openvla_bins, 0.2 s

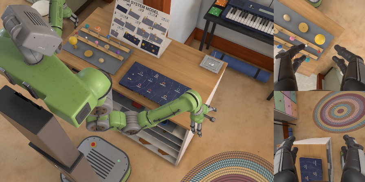R 335 149 1282, 45 43 79, -55 83 -14, 126, tips 18 -74 147, 18 74 147, -18 74 147, -18 -74 147. L -442 -426 1666, 3 52 86, -100 -4 6, 80, tips 18 48 147, 18 -48 147, -18 -47 147, -18 47 147. Base. Camera 2260, -3 -52 -85

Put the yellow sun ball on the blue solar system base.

127 128 128 128 128 128 255 128 128 128 128 128 128 128 128 128 128 128 128 126 129 133 128 128 128 162 128 128 128 128 128 128 128 128 128 128 128 128 128 128 128
